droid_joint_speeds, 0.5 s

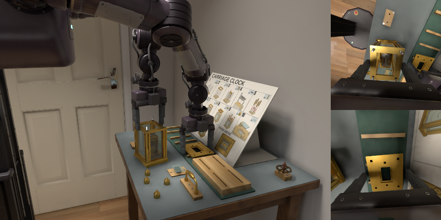R joints 77 -2 -118 51 -60 6 54, 534 -11 29, 0 0 -100, 100 7 0, 103. L joints 94 11 -115 107 -65 -4 108, 359 3 137, 0 -1 -100, 97 22 0, 81. Torso joints 880. Base. Camera 168 -739 411, 30 91 -28, 95 -32 0

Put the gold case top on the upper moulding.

[0.00, -0.01, 0.00, -0.02, 0.00, 0.01, -0.01, 0.57, 0.00, 0.00, 0.00, 0.00, 0.00, 0.00, 0.00, 0.17, 0.000, 0.000, 0.000, 0.000]
